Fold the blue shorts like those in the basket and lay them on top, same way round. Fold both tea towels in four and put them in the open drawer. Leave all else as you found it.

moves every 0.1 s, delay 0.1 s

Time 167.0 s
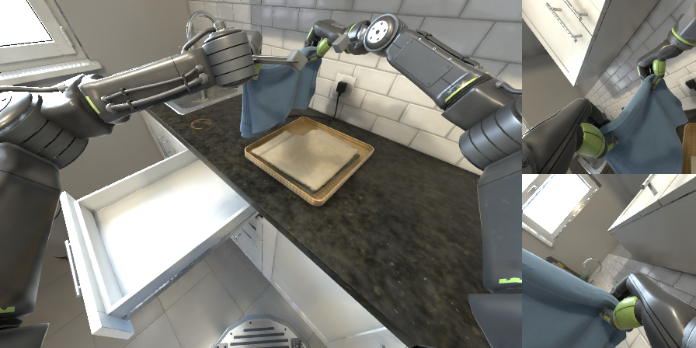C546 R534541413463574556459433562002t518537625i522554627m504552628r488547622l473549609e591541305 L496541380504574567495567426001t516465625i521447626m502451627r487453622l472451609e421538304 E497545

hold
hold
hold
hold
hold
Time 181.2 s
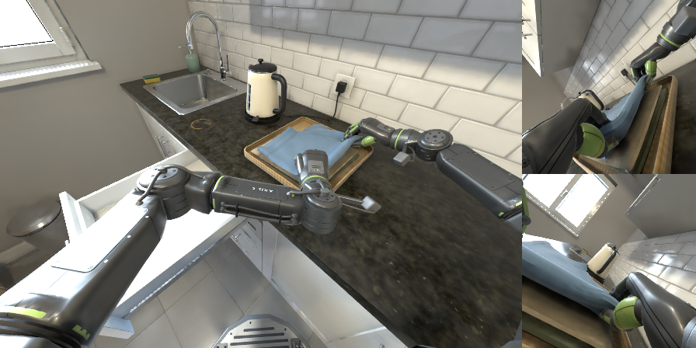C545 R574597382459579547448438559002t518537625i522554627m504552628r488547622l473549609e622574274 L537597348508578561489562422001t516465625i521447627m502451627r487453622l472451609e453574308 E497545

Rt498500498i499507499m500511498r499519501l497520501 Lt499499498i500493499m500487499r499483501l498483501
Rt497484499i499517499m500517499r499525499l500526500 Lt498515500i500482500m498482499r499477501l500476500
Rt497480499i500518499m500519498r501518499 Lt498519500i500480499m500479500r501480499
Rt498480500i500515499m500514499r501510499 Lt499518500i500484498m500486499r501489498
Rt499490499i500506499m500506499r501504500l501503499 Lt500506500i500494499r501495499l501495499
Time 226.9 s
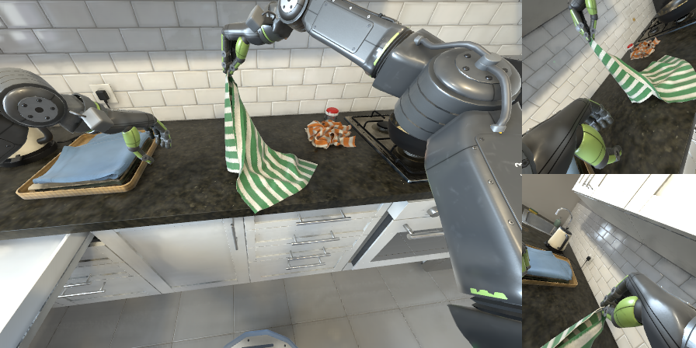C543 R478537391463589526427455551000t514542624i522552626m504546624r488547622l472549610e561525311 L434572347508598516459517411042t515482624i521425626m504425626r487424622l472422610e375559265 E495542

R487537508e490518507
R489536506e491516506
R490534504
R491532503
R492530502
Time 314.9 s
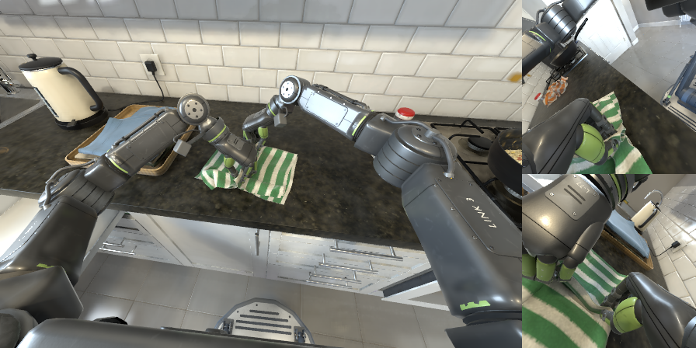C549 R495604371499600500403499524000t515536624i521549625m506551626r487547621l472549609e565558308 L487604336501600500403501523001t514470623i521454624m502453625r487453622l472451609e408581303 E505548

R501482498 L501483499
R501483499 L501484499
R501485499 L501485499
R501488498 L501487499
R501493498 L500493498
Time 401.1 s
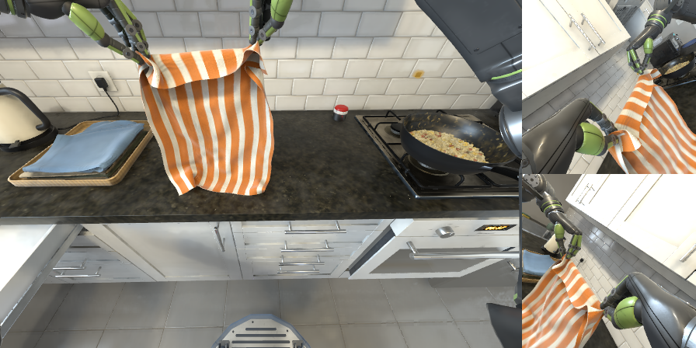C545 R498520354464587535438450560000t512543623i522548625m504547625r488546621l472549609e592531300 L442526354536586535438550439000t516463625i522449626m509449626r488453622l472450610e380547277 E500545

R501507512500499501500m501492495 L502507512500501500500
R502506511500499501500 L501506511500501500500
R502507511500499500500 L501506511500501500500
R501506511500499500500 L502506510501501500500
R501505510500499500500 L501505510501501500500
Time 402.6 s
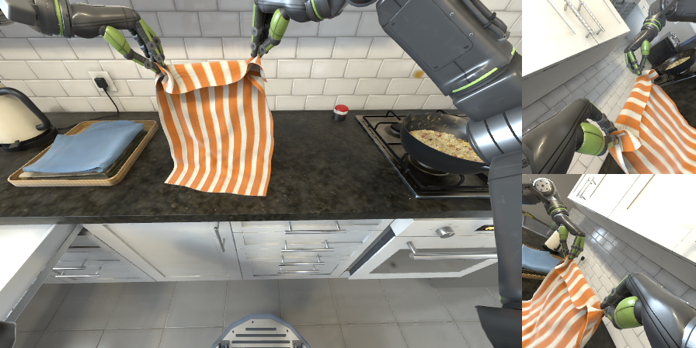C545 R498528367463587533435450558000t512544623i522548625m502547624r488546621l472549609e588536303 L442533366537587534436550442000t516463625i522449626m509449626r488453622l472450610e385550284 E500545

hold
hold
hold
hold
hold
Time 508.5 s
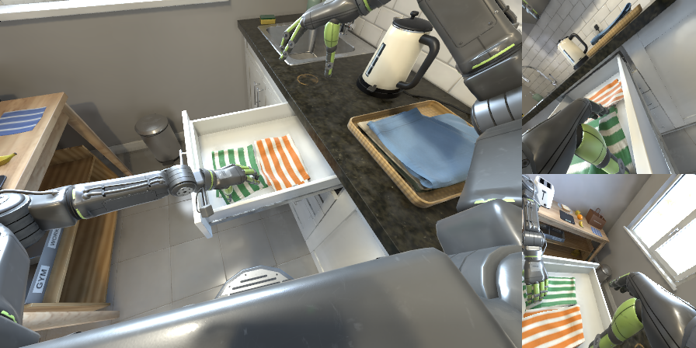C556 R527557368487599505410486540096t515488623i521604625m504606626r488607622l473602604e601548310 L484641329524596514417528452096t516512623i521399626m504394626r487393622l472396602e390579275 E488555

L494500503
L495500503
L495500503
L496500502
hold
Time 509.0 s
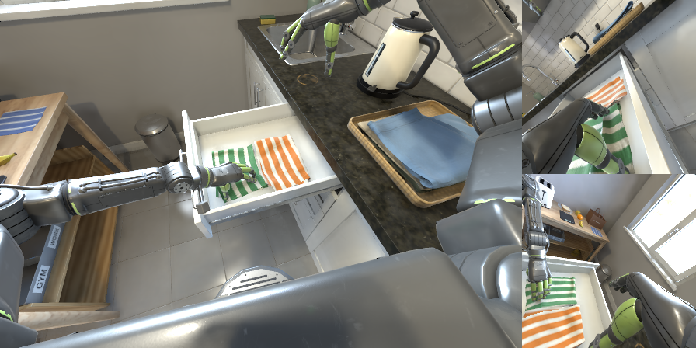C556 R527557368487599505410486540096t515488623i521604625m504606626r488607622l473602604e601548310 L482641331524596514417528452096t515512623i521399626m504394626r487393622l472396602e389576276 E488555

L499500499t499501500
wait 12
Lt500501499
hold
hold
L500499499t500501500
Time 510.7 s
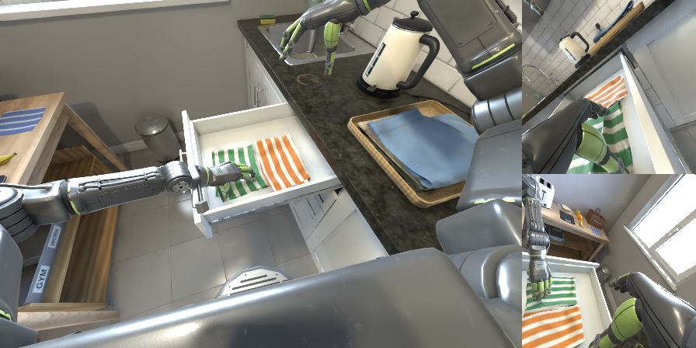C556 R527557368487599505410486540096t515488623i521604625m504606626r488607622l473602604e601548310 L481641331524596514417528452096t515513622i521399626m504394626r487393622l472396602e389575276 E488555

Lt500503499
Lt500504498
hold
hold
Lt500499500
Lt500499500
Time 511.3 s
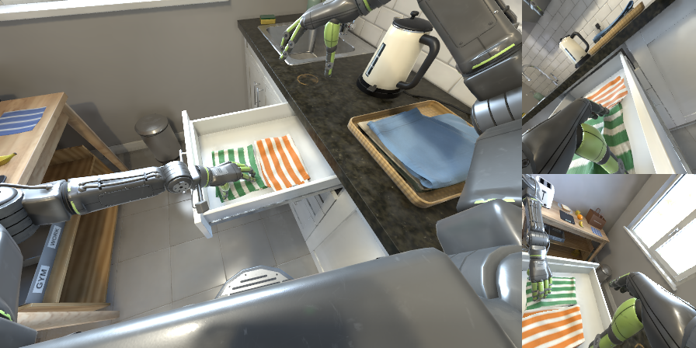C556 R527557367487599505410486540096t515488623i521604625m504606626r488607622l473602604e601548310 L481642331524596514417528452096t515516620i521399626m504394626r487393622l472396602e389575276 E488555

Lt500499501
Lt500497502
Lt500497502
Lt500497502
Lt500497501
hold
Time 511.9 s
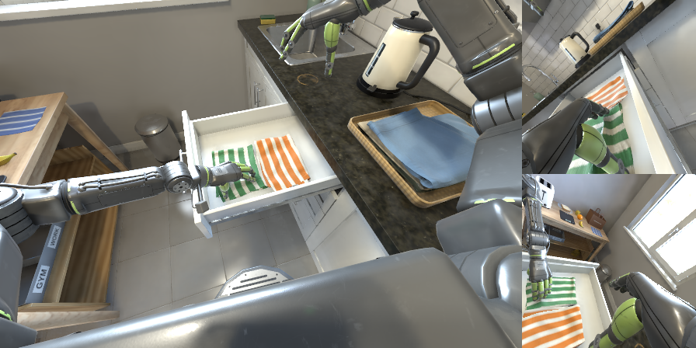C556 R527557368487599505410486540096t515488623i521604625m504606626r488607622l473602604e601548310 L481641331524596514417528452096t515513623i521398626m504394626r487393622l472396602e389575276 E488555

hold
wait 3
Lt501500501
hold
hold
hold
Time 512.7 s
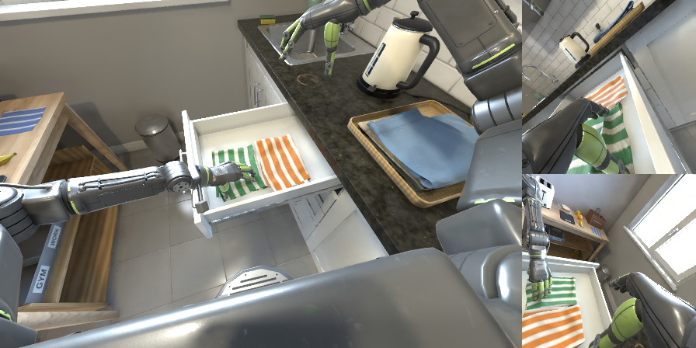C556 R527557368487599505410486540096t515488623i521604625m504606626r488607622l473602604e601548310 L481641331524596514417528452096t515512623i521398625m504394626r487393622l472396602e389575276 E488555

L500491499
L499482499
L499477499t500501500
L500477498
L500475499e497484502
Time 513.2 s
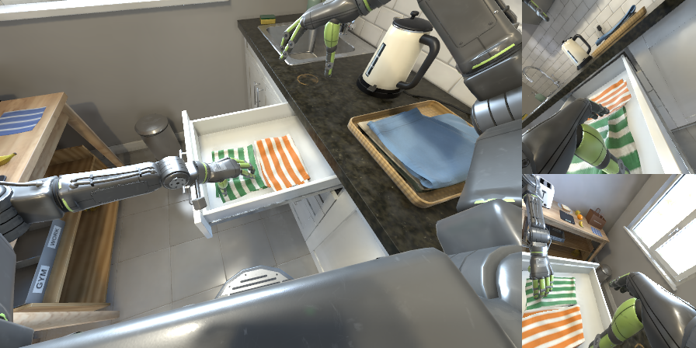C556 R527557367487599505410486540096t515488623i521604625m504606626r488607622l473602604e601548310 L481635331524596514417528452096t516512623i521398625m504394626r487393622l472396602e388572275 E488555

L500474499
L500473499
L501471499
L500469499
L500467498
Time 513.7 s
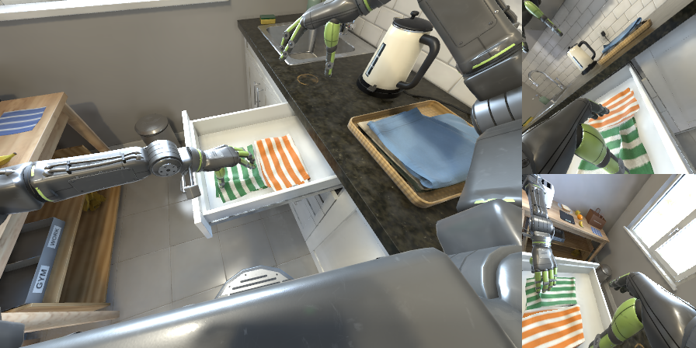C556 R527557367487599505410486540096t515488623i521604625m504606626r488607622l473602604e601548310 L481621332524596514417528452096t516512623i521398625m504394626r487393622l472396602e386564276 E488555

L500466498
L500467498e497481499
L500467499500498500500e500480501
L499468499499496501500
L495468498499494501500
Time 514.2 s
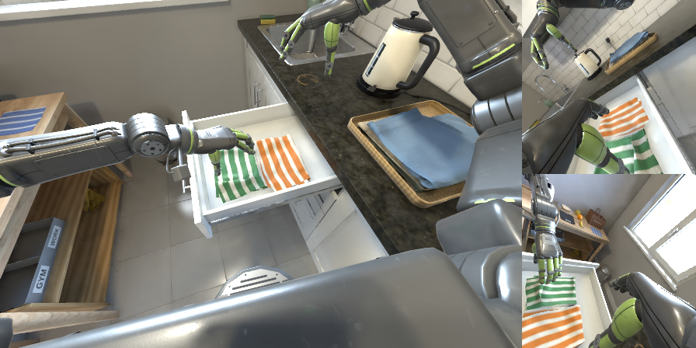C556 R527557367487599505410486540096t515488623i521604625m504606626r488607622l473602604e601548310 L482603331524596515418528451096t516512623i521398625m504394626r487393622l472396602e385554275 E488555

L491469497499493501500
L487470497498492502500
L485471497498492502500
L483473497499492502500
L480473496499492502500e492484486
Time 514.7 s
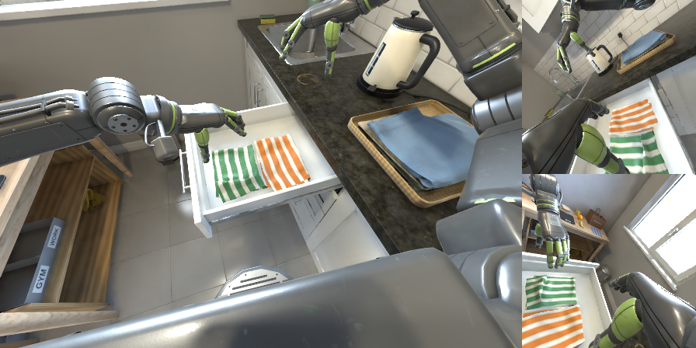C556 R527557367487599505410486540096t515488623i521604625m504606626r488607622l473602604e601548310 L476587331519597515424524439096t516512623i521398625m504394626r487393622l472396602e382545271 E488555

L479475496499493501500e493484485
L479478496499493501500e493488485
L479480496498494502500
L479480496499494501500
L479482496499494501500
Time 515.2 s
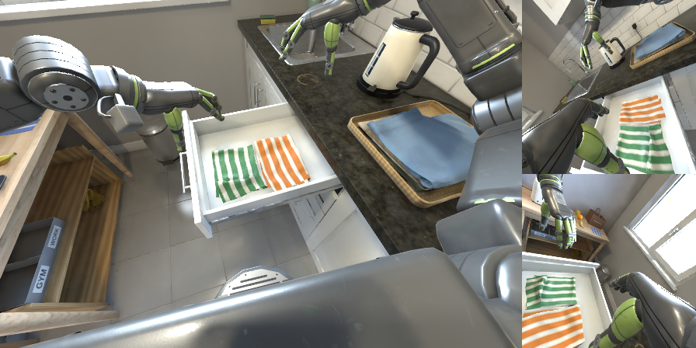C556 R527557368487599505410486540096t515488623i521604625m504606626r488607622l473602604e601548310 L465574329514598515433520429096t516512623i521398625m504394626r487393622l472396602e378538263 E488555

L480483496499495501500
L480484497499495501500
L481486497499495501500
L489491498
hold
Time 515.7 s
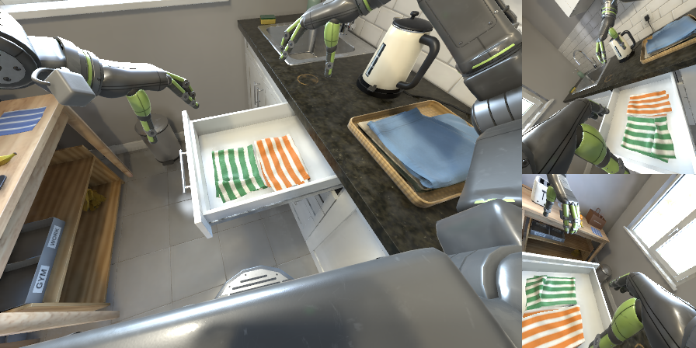C556 R527557368487599505410486540096t515488623i521604625m504606626r488607622l473602604e601548310 L454565328511598514441518422096t516512623i521398625m504394626r487393622l472396602e375536256 E488555

L500500499
hold
hold
hold
hold
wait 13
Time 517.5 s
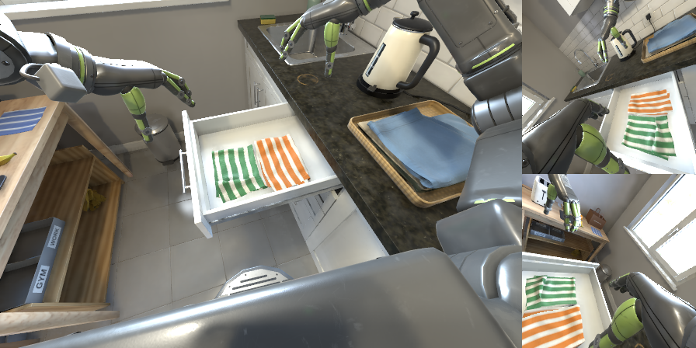C556 R527557368487599505410486540096t515488623i521604625m504606626r488607622l473602604e601548310 L453565328511598514441518421096t516512623i521398625m504394626r487393622l472396602e374536255 E488555

hold
hold
hold
hold
hold
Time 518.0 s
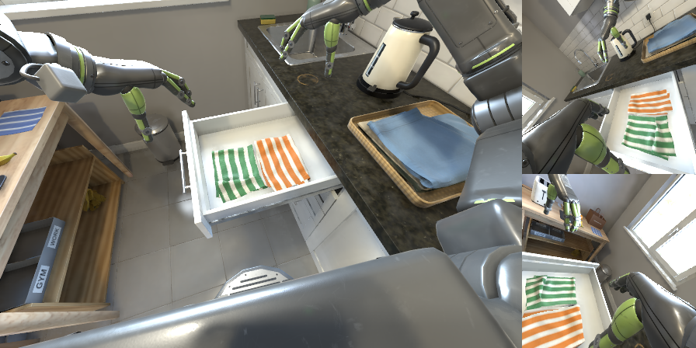C556 R527557368487599505410486540096t515488623i521604625m504606626r488607622l473602604e601548310 L453565328511598514441518421096t516512623i521398625m504394626r487393622l472396602e374536255 E488555

hold
hold
hold
hold
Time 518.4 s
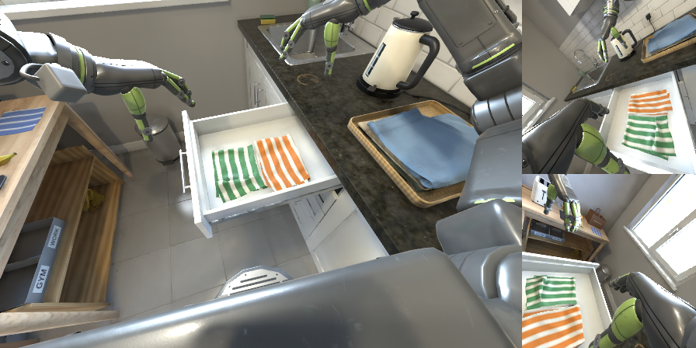C556 R527557368487599505410486540096t515488623i521604625m504606626r488607622l473602604e601548310 L453565328511598514441518421096t516512623i521398625m504394626r487393622l472396602e374536255 E488555

hold
hold
hold
hold
hold
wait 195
done
